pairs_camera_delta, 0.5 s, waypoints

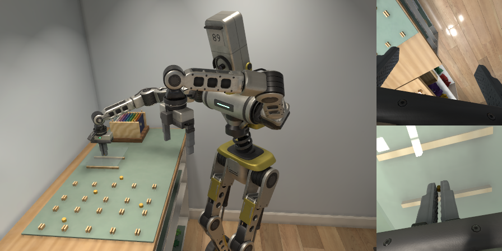R -456 151 1626, 4 91 42, -99 -1 12, 6. L -31 54 926, 4 91 41, 62 30 -73, 110. Base. Camera 860, -4 -91 -41

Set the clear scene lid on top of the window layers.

R: position x=+10 y=-110 z=+23 rotation rx=-0.2 ry=+0.1 rz=+0.1 grip=-6 | L: position x=+1 y=+0 z=+0 rotation rx=+0.0 ry=+0.0 rz=+0.1 | base forward=+0 left=+0 turn_left=+0.0
